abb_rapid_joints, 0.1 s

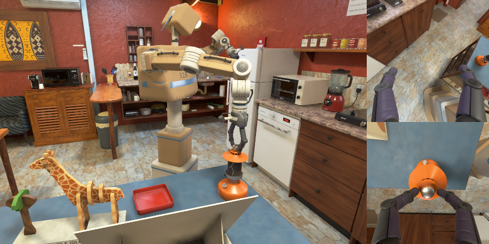R joints 96 25 -121 39 -76 26 -28, 506 -399 233, 0 0 -100, -70 72 0, 37, tips 0 -27 146, 0 26 146. L joints 129 77 -81 145 -84 10 -109, 364 330 473, 65 -20 -73, -10 -98 18, 126, tips 0 75 146, 0 -74 147. Torso joints 685. Base. Camera 679 -1240 614, -42 85 -32, 90 44 0
T_ROB_R: MoveAbsJ [96.3,24.6,-120.8,38.7,-75.9,25.6,-28.5], vmax, fine, tool0;
T_ROB_R: g_MoveTo 36.7;
T_ROB_R: Set_thumb [0.0,-26.9,146.1];
T_ROB_R: Set_index [0.0,26.4,146.3];
T_ROB_L: MoveAbsJ [129.2,77.3,-80.6,144.6,-83.6,9.8,-108.8], vmax, fine, tool0;
T_ROB_L: g_MoveTo 126.1;
T_ROB_L: Set_thumb [0.0,74.6,146.0];
T_ROB_L: Set_index [0.0,-74.1,146.5];
Set_torso [684.9];
Set_base [0.0,0.0,0.0];

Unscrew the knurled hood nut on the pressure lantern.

T_ROB_R: MoveAbsJ [97.0,24.6,-121.0,38.9,-76.3,25.8,0.6], vmax, fine, tool0;
T_ROB_R: Set_thumb [0.0,-27.6,146.0];
T_ROB_R: Set_index [0.0,26.3,146.3];
T_ROB_L: MoveAbsJ [129.9,76.9,-80.2,144.1,-84.1,10.6,-108.8], vmax, fine, tool0;
Set_torso [679.8];
